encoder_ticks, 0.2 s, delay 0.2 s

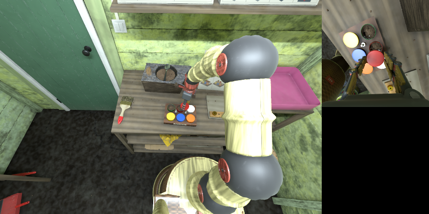R joints -5 13 35 99 0 33 119, 536 43 910, 0 0 -100, 91 -41 0, 59. Torso joints 244. Base. Head 2 60. Camera 45 194 1718, 50 1 -86, 3 -100 0
1995,2191,2448,3175,2049,2425,3400,59,244,0,0,2048,2068,2726

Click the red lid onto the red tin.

2005,2187,2456,3177,2124,2399,3327,45,244,0,0,2048,2068,2726
